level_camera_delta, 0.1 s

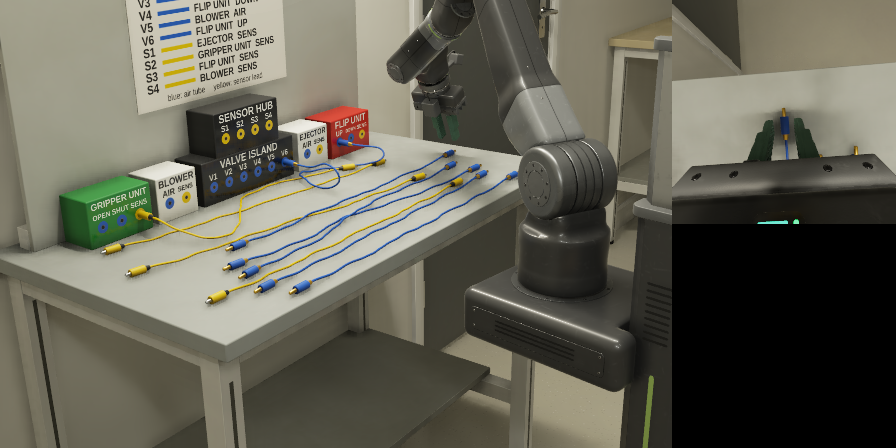R 234 534 2020, 25 91 31, 78 0 -62, 26. Base. Camera 589, -1 35 94, 100 4 0

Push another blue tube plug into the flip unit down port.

R499501499500500500500 B500500500
